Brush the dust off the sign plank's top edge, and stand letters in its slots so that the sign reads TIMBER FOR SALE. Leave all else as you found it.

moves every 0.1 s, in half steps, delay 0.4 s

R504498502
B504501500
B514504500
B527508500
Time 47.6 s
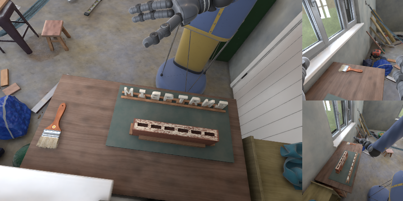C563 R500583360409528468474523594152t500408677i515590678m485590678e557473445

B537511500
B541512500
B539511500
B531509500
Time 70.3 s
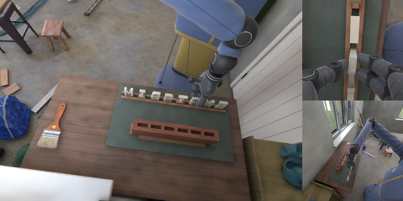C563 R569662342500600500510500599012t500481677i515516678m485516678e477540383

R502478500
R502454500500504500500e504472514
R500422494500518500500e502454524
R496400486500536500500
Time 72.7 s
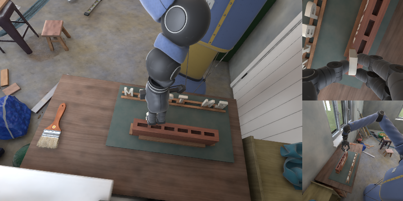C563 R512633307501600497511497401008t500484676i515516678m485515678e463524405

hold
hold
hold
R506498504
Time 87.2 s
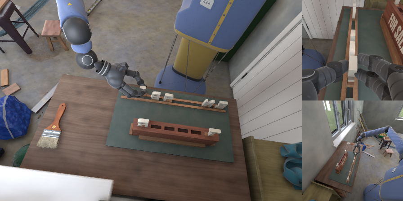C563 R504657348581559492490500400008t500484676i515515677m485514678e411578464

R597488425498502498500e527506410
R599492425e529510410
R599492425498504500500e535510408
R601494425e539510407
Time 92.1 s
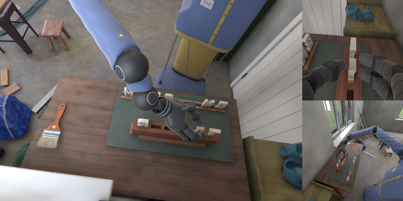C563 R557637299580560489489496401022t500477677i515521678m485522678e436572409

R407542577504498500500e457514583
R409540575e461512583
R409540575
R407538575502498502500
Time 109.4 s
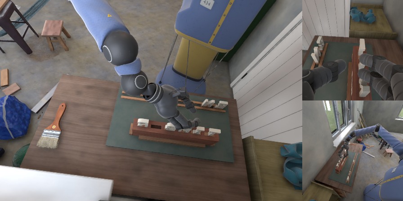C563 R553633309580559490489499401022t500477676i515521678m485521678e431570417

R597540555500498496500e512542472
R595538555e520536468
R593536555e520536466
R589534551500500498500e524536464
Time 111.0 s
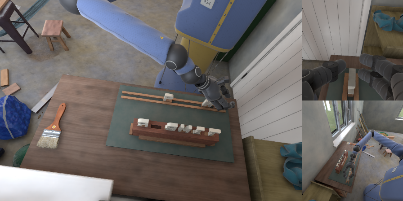C563 R603656338583555492491500400022t500477676i515521678m485521678e440590401

R502514502t500504500i500495500m500495500
Rt500504500m500495500
Rt500504500i500495500m500495500
R502498500t500504500i500495500m500495500
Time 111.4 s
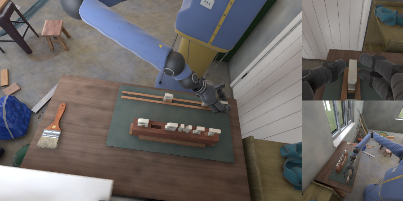C563 R603664338583555493491500400022t500477676i515521678m485521678e440595401

Rt500504500i500495500m500498500
Rt500502499i500498499m500497499
Rt500508497i500495497m500493497
Rt500513494i500490495m500489495
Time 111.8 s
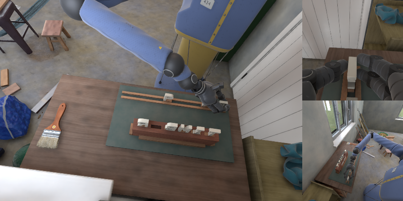C563 R603665338583555492491500400012t500481676i515516678m485516678e440596401

Rt500515494i500489496m500488495
R502496502t500515494i500489496m500488495
R502480500
R502458500
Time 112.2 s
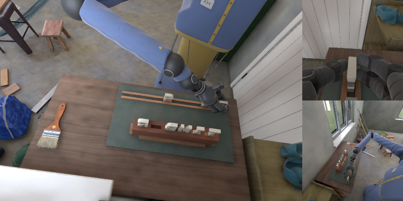C563 R603665338583555492491500400010t500482676i515515678m485515678e440596401

R502428494e494460506
R496404488e494442510
R476396482e488438522
R452404477e475444538
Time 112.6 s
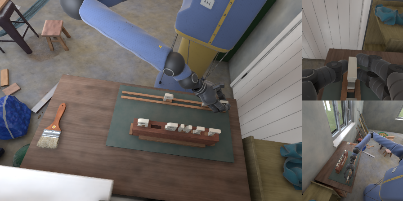C563 R603663338583555492491500400008t500483676i515514678m485514678e440595401

R422436475500502500500e465466554
R400466475e455484565
R390486474e457492565
R388494474
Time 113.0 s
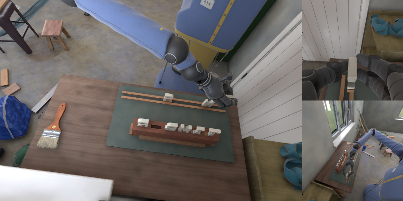C563 R599643335583555492491500400008t500483676i515514678m485514678e439584403

R388496476
R388496476
R388496476498500502500e475492550
R388498476e479484546
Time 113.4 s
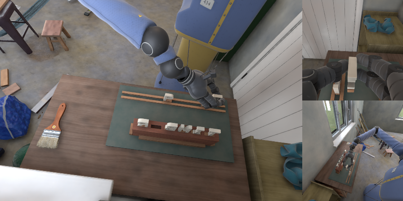C563 R581637330583555491490500401008t500483676i515514678m485514678e431578416

R390496474500502502500e483484540
R390496472e484492534
R392498465e490492520
R401500455e500490500
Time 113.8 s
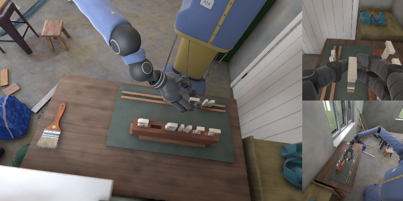C563 R553636324583555491490499401008t500483676i515514678m485514678e424578427

R427502433500500502500e516488468
R457506419e529488444
R485516434
R499522460
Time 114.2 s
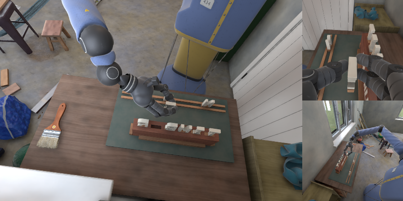C563 R529636317583555490489499401008t500483676i515514678m485514678e421575434

R502516486
hold
hold
hold
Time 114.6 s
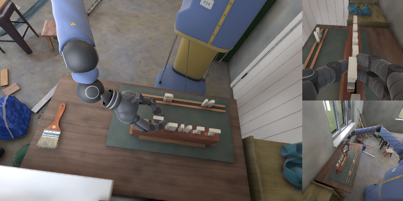C563 R520639303583555491489499401008t500483676i515514678m485514678e425573426

hold
hold
R504496500
R506494500
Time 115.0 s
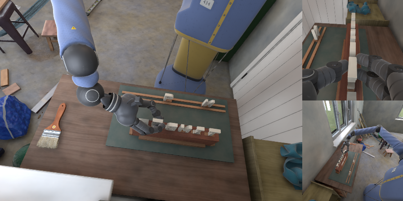C563 R520640303583555490489499401008t500483676i515514678m485514678e426574425

R506498500
R504504502
R502508502
R502508500
R504510500
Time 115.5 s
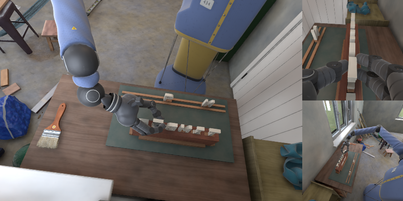C563 R520640302583555490489499401008t500483676i515514678m485514678e426574424

R504510502
R502510502
R502508500
R504508500
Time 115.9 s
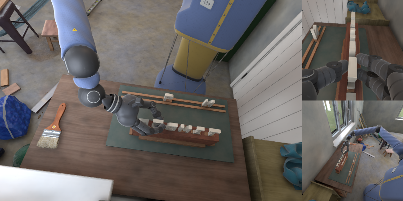C563 R521642302583555490489499401008t500483676i515514678m485514678e426575424

R504504500
hold
R502498502
hold
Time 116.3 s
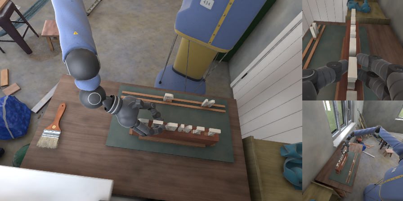C563 R521644302583555490489499401008t500483676i515514678m485514678e426576424

hold
hold
Rt500507497i500494498m500494498
Rt500499500i500499500m500499500
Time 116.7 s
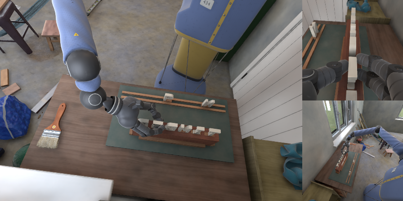C563 R521645302583555490489499401008t500483676i515514678m485514678e426577424

Rt500498500i500502500m500502500
Rt500498500i500503500m500503500
Rt500497500i500504500m500504500
Rt500497500i500504500m500504500
Ri500504500m500504500
hold
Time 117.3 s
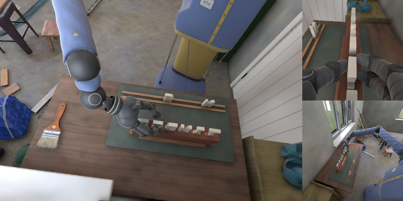C563 R521645302583555490489499401012t500481676i515516678m485516678e426577424

Rt500499500
Ri500501500
R502488500t500493500i500507500m500507500
R502470500
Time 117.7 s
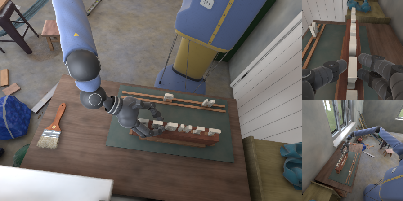C563 R521645302583555490489499401019t500478676i515520678m485520678e426577424

R502444502500498500500e502474502
R502416506e504460506
R498406524500494500500e498454520
R485420556500490500500e491456538
R475442584500484500500
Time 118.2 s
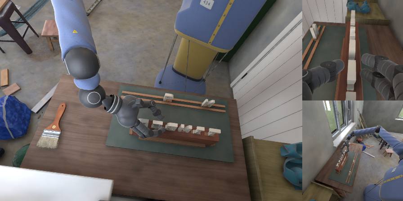C563 R521643302583555490488499401030t500473676i515525678m485525678e426576424

R471464598500480500500
R471480604502476500500
R471484602502476500500
R477486586502480500500e493464542
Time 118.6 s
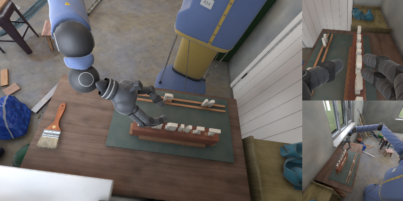C563 R518624310583555494494499400034t500471676i515528678m485528678e425566429

R485490564502486500500e498468530
R491494540502490500500e502478512
Re504490498
hold
